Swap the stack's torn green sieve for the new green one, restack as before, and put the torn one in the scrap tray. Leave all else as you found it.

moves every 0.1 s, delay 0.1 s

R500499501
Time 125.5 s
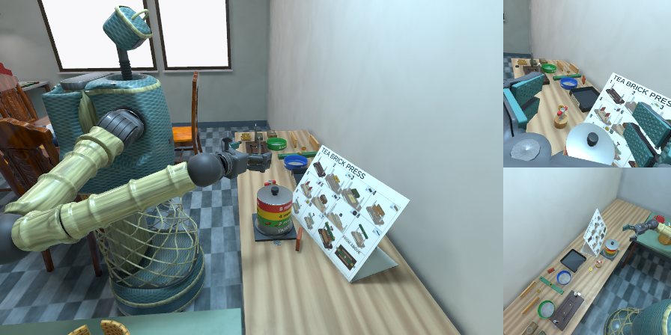C526 R500588449555520581582506443112e355605375

R502496503503502498500
R507491507507505494500
R510487509510508491500
R511486509512511491500
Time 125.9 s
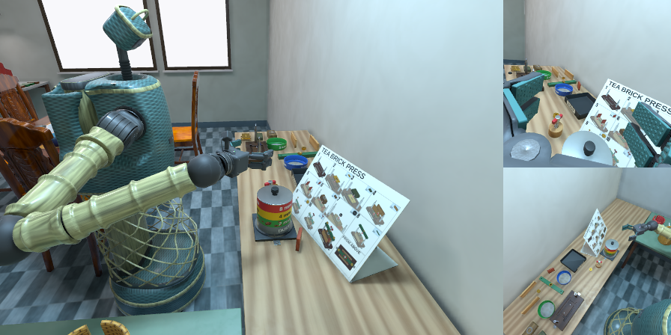C526 R502585450560511579579505439112e355606375

R512487508513513492500
R513489507513515494500
R514492506512517497500
R514496506512519499500
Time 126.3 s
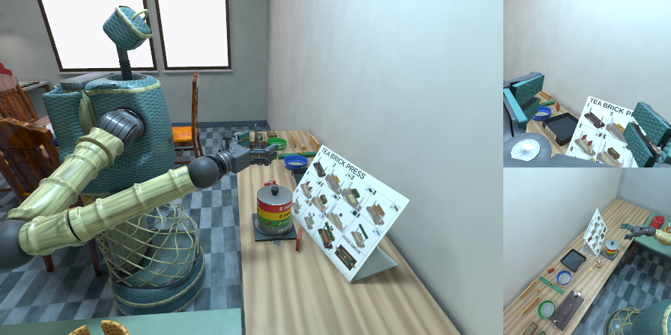C526 R508580453575491565566510426112e354610376

R511499504509517500500
R507502502505513502500
R505503502503509503500
R505503503503509503500
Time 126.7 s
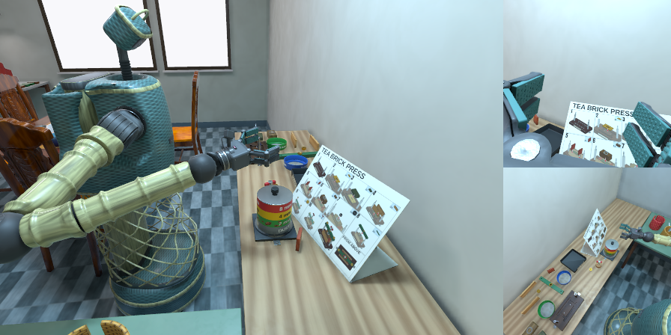C526 R512580454588485546548520415112e355604375

R505503503503509503500
R505504502502509504500
R506509501502513508500e512486498
R507514502501517512500e519485498
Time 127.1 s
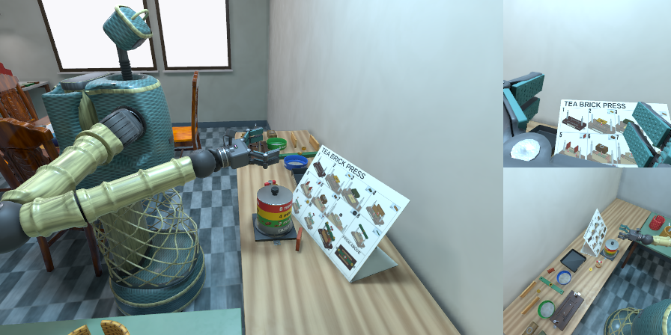C526 R515582455594489532534526410112e358595374

R506520503499518516500
R503524503497519519500
R499527504495518521500
R496528504493516523500
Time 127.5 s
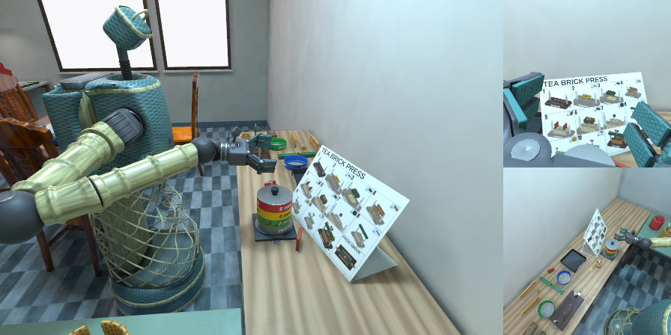C526 R517591455599514505501529404112e368588373

R493526504491514524500
R491524504490511523500
R489522504490509522500
R488518503490507521500
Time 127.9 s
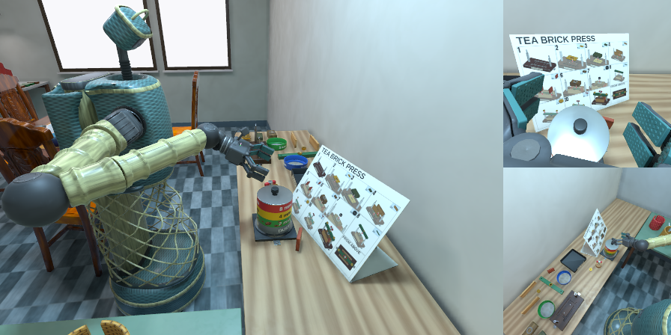C526 R513603457588545483476512404112e384577374

R492510502493505514500
R497503501
hold
hold
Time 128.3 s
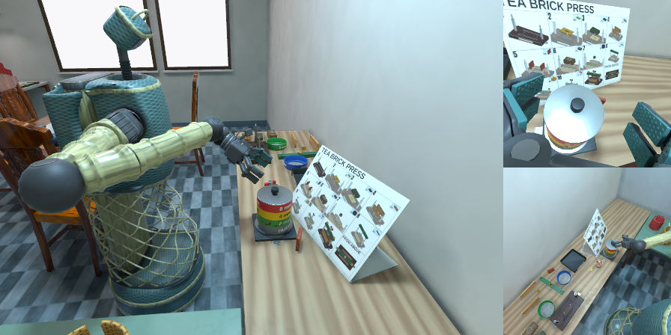C526 R510607458578557475469500405112e393570376

hold
hold
hold
R501499501
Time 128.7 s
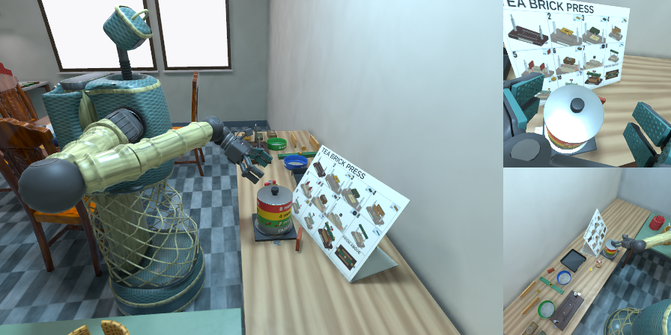C526 R510607458578557475469500405112e394570376

hold
hold
hold
R504507500500500500460
